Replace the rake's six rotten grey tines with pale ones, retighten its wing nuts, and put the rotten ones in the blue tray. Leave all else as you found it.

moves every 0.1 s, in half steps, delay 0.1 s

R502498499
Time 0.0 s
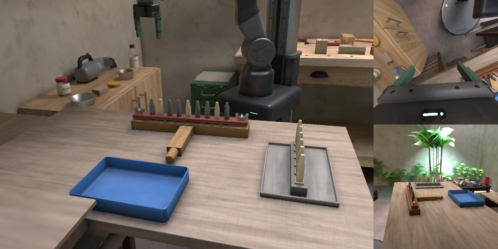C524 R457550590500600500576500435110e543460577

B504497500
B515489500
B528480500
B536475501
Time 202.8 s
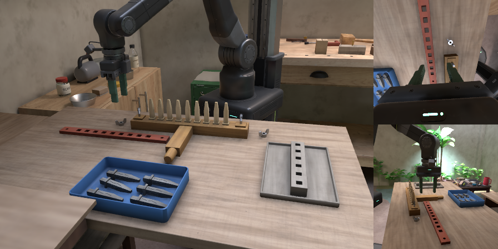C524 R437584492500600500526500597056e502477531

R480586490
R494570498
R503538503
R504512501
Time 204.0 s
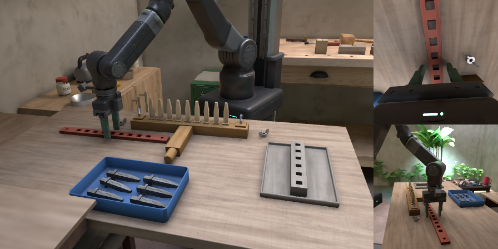C524 R433613490500600500527500596056e491489521

hold
hold
hold
R502498501500500500460
R502498501500500500460
R502498501500500500460
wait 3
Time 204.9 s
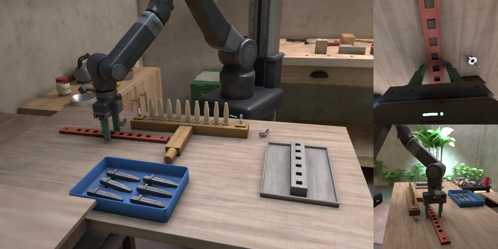C524 R433613490500600500527500596055e491489521

R501498502500500500460
R501500502500500500490
R502500501500500500490
R502498501500500500490
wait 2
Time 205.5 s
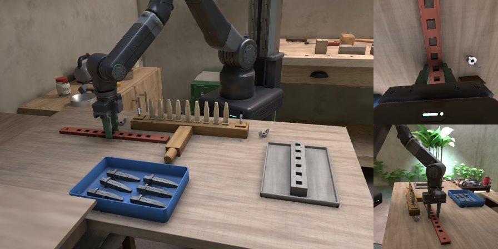C524 R433613490500600500527500596035e491489521

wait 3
R502474501
R502446501
R501412502
R504390501
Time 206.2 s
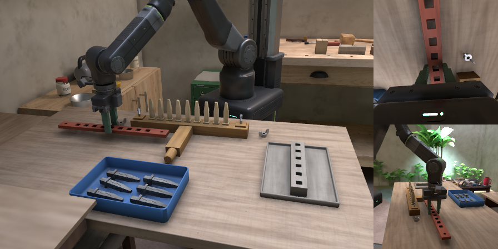C524 R433603490500600500527500596035e495484525

R516380502
R536388504
R573424507
R607464510
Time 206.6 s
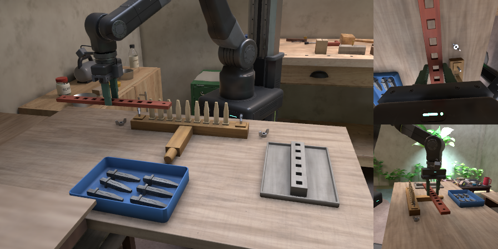C524 R441581491500600500527500596035e508473533

R623488512500498500500
R627496513
R625498513
R625498513
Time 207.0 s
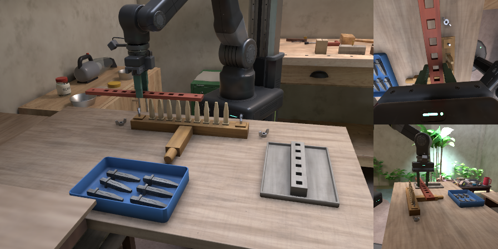C524 R468579493499600500526500597035e524465541

R625502513
R621506514
R597514510
R568522508
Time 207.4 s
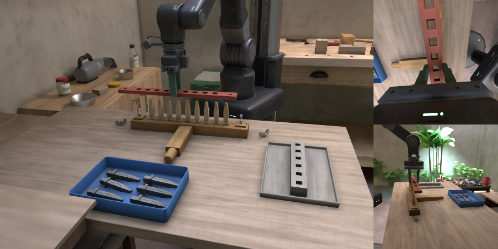C524 R492581495499600500526500597035e536461549

R534516503
R512506501
hold
hold
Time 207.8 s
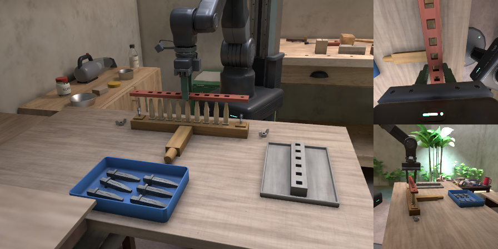C524 R497583496500600500526500597035e537460549

R498516501
R498536501
R500544500
R500544500
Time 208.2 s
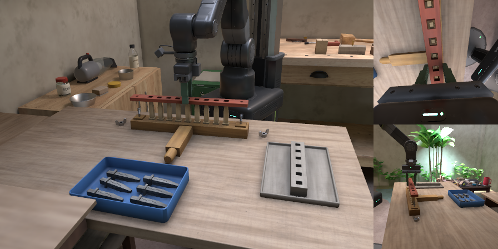C524 R496590496500600501526500597035e535462544

R500542500
R499540502
R501532502
R501526502
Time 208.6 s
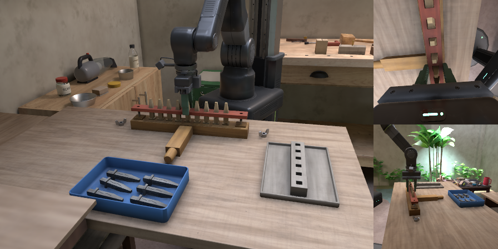C524 R496598496500600500526500597035e532465537

R501522502
R500520500
R500512500
hold
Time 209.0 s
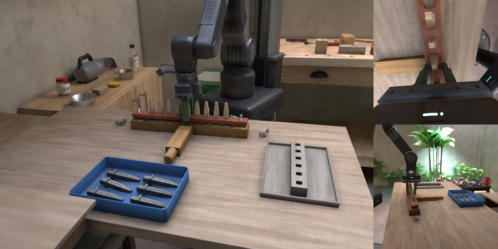C524 R496603496500600500526500597035e530466533

hold
R501500502500500500521
hold
hold
hold
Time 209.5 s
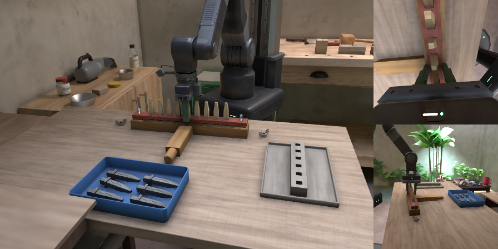C524 R496603496500600500526500597050e530466533

hold
hold
R499464502500500500480
R502430501500498500500
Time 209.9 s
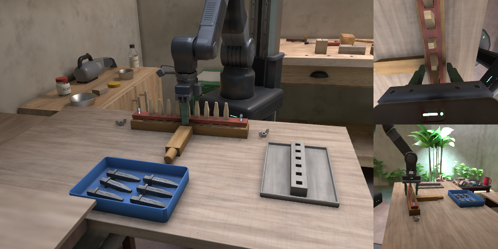C524 R496600496500600501526499597056e531465535

R517408498498492499500
R537406493500480500500
R571434484500460500500
R600470473500442500500
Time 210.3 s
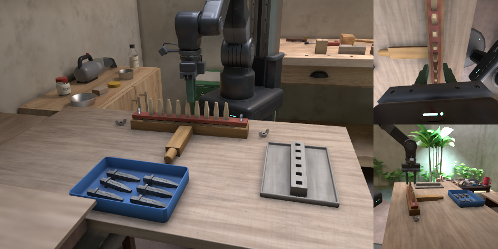C524 R504582494500600500510500599036e540460550

R616492469500434500500
R620498470501432498500
R620500470501432498500
R620502470501432498500
